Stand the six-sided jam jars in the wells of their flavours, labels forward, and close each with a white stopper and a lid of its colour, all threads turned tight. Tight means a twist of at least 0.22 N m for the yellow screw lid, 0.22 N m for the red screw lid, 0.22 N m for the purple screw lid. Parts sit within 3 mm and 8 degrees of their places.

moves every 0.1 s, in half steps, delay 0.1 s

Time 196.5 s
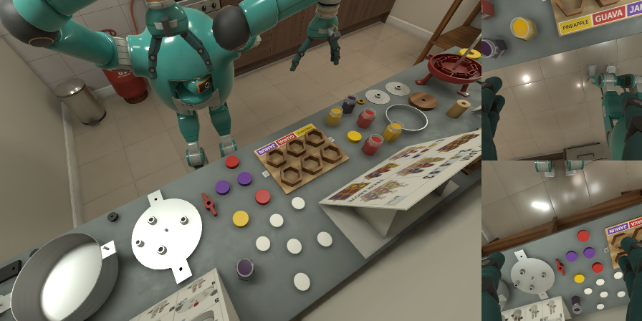C555 R459579380501600500597499522126t500425646i512574647m488574647e389546374 L559608423500600499403500477126t500575645i512426647m488426647e494562389

hold
L509506499500498500500
L522514501500496500500
L543528502501492502500
L564542502501486502500
L581554503500482500500
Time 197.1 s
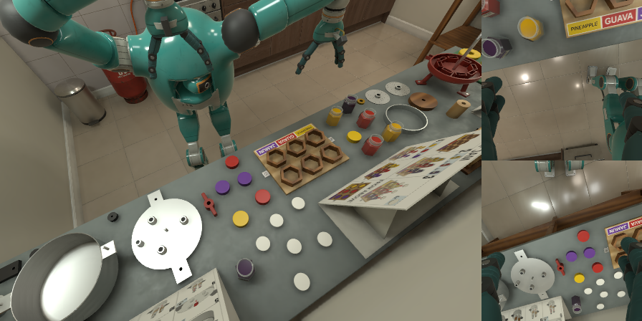C555 R459579380501600500597499522126t500425646i512574647m488574647e389546374 L568614423499600500404500471126t500575645i512426647m488426647e503565387

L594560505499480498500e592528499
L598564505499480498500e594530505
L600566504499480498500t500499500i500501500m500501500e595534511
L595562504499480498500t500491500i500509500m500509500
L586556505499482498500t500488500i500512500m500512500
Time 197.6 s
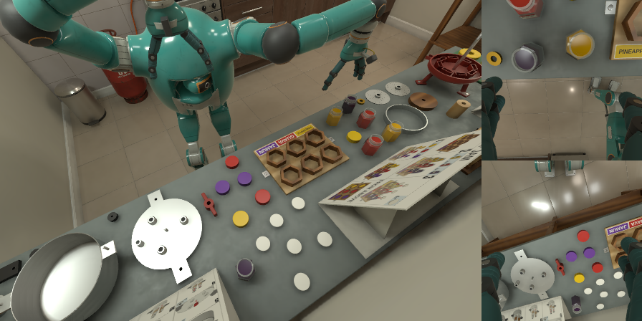C555 R459579380501600500597499522126t500425646i512574647m488574647e389545374 L597632425499600500412499452122t500570646i512431647m488431647e529574389

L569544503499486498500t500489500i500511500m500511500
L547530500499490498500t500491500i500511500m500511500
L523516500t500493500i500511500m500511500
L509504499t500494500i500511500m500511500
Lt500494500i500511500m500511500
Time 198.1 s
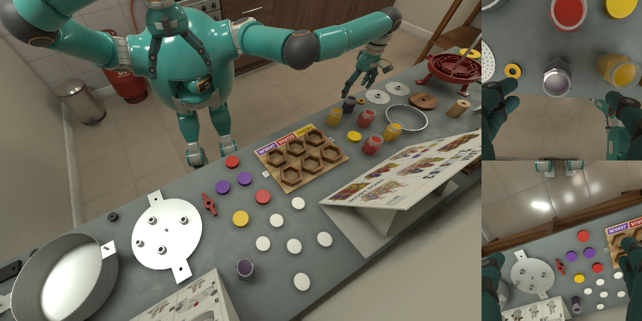C555 R459579380501600500597499522126t500425646i512574647m488574647e389545374 L606638426500600500415500447094t500558646i512447647m488447647e539579392

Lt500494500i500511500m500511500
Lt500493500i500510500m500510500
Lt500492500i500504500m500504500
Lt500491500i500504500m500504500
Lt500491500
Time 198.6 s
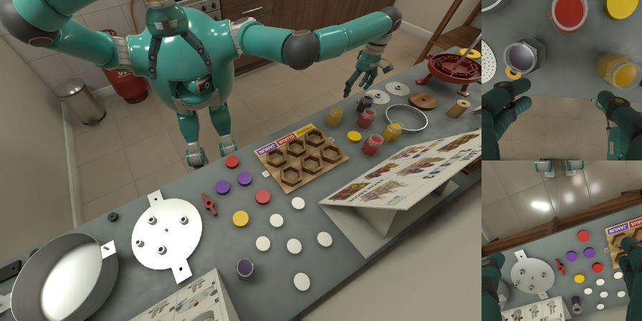C555 R459579380501600500597499522126t500425646i512574647m488574647e389545374 L606638426500600500415500447073t500548646i512458647m488458647e538579392

Lt500500499i500504500m500504500
Lt500493499i500510499m500510499
L503500501t500500499i500501500m500501500
L514500501t500497500
L531500498
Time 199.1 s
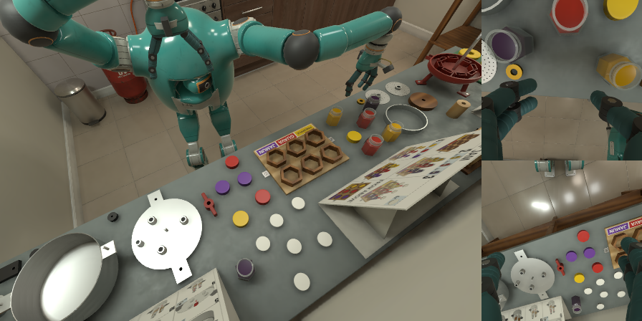C555 R459579380501600500597499522126t500425646i512574647m488574647e389545374 L607637426500600500415500447062t500542645i512463647m488463647e540579393

L554502496e540500525
L568502497501502497500
L574500496i500499500m500499500
L569498494499502498500
L552498497
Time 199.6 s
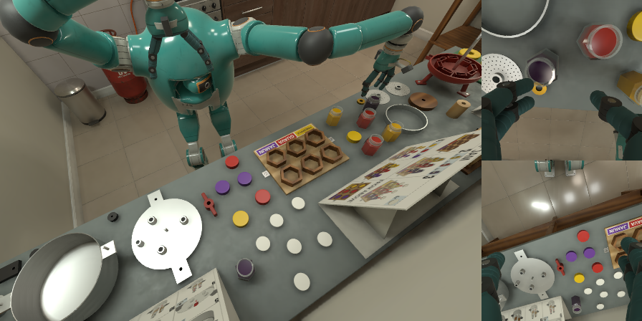C555 R459579380501600500597499522126t500425646i512574647m488574647e389545374 L624638425500600501415500448063t500541645i512461647m488461647e552581401

L532500500
L513500499
hold
hold
L500500500
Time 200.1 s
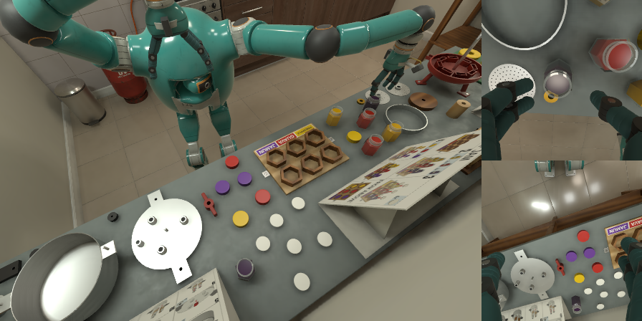C555 R459579380501600500597499522126t500425646i512574647m488574647e389545374 L628638425500600500414500448064t500541645i512460647m488460647e556582404

L501506502t500499500i500501500m500501500
L502522503t500493499i500505499m500505499
L500540504501500502500t500499500i500501500m500501500e504514500
L500560504t500492499i500506499m500506499e506522499
L500564504500498500500t500501500i500500501m500500501e506534494
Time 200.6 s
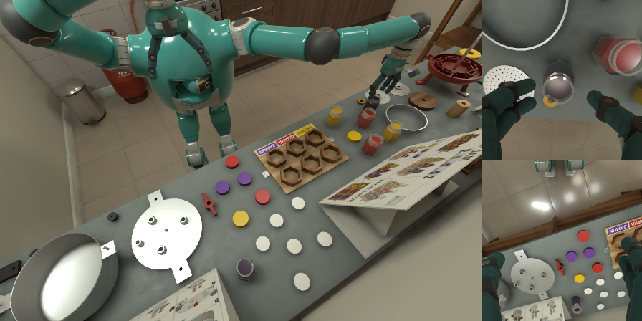C555 R459579380501600500597499522126t500425646i512574647m488574647e389546374 L628646426500600500414500448057t500538645i512463646m488463646e556585404

L502538503e503544494
L500510500i500498500m500498500e506546494
L500500500e501548495
L498502501t500500501i500501500m500501500e506546499
L498508501t500495501i500505500m500505500e504534500
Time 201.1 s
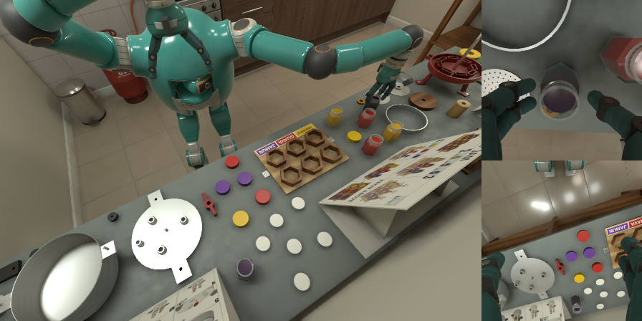C555 R459579380501600500597500522126t500425646i512574647m488574647e389546374 L629651426500600500415500448058t500538645i512463647m488463647e557598402

L500516500e503512501
L500516500t500495500i500505500m500505500e503502501
Lt500494500i500500499m500500499
L499502498t500494500i500499500m500499500
Lt500498500m500499500
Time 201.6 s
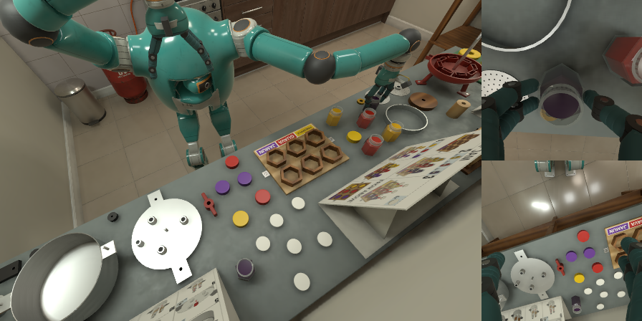C555 R459579380501600500597499522126t500425646i512574647m488574647e389546374 L629653426500600500415500448048t500531646i512466646m488466646e557599402

Lt500491498i500509499m500509499
Lt500483494i500518496m500518496
L500492500t500475491i500522495m500523495
L497480499i500520495m500521495
L490456494t500475491i500520495m500521495
L479430489501502502500
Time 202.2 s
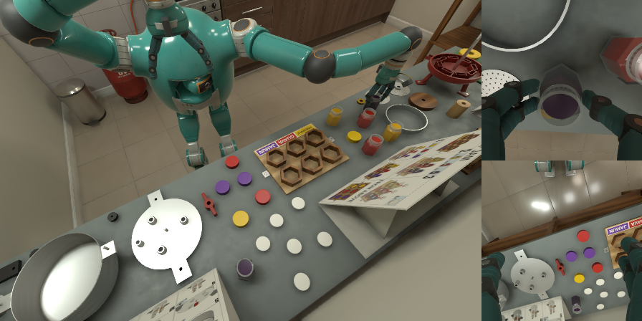C555 R459579380501600500597500522126t500425646i512574647m488574647e389546374 L628649426500600500415500448044t500530645i512468646m488469646e556597401

L463414477501506502500
L447410469500510500500e448438468
L426426458500512500500e428436457
L408448447500514500500
L400472441501514502500
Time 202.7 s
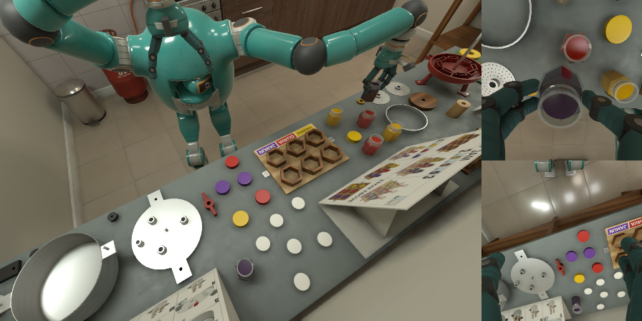C555 R459579380501600500597500522126t500425646i512574647m488574647e389545374 L611629415501600500410500456044t500529645i512468646m488469646e541584392

L394490435501516502500
L393496433501518502500
L390500435501518502500
L391506437501516502500
L392510436500516500500
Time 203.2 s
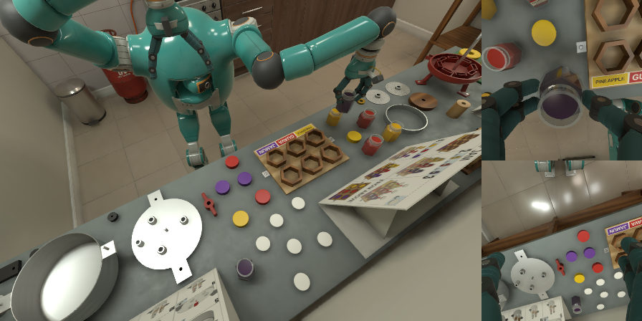C555 R459579380500600500597500522126t500425646i512574647m488574647e389545374 L582628397500600500404500471044t500529645i512468646m488469646e511588381

L393514438500516500500
L393516438501516502500
L393518438501516502500
L393520438500516500500
L394520439500516500500
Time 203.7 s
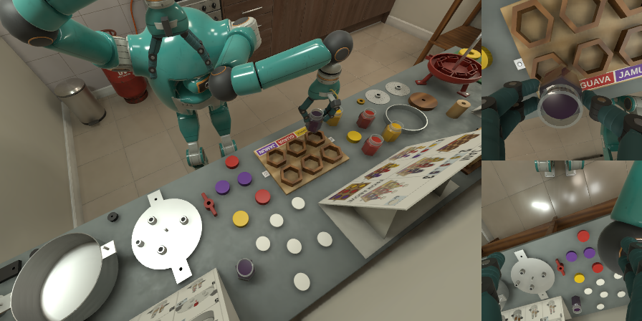C555 R459579380500600500597500522126t500425646i512574647m488574647e389545374 L553634380501600500401501486044t500529645i512468646m488469646e480596382

L394520439501516502500
L401522442501516502500
L411526448498514501500e427514534
L433524461498510501500e445500528
L455518475500508500500e469496518
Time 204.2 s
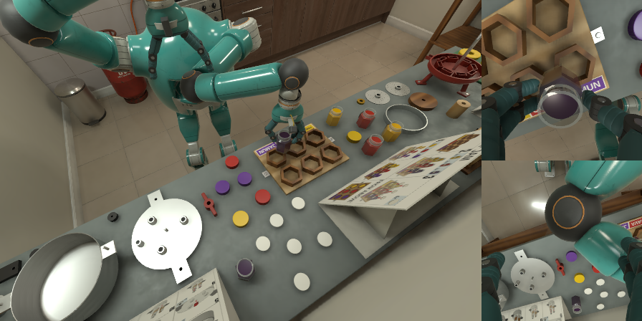C555 R459579379501600500598499522126t500425646i512574647m488574647e389546374 L528640365500600500400500499044t500529645i512468646m488469646e460602391

L478510487e481498511
hold
hold
hold
L500498500
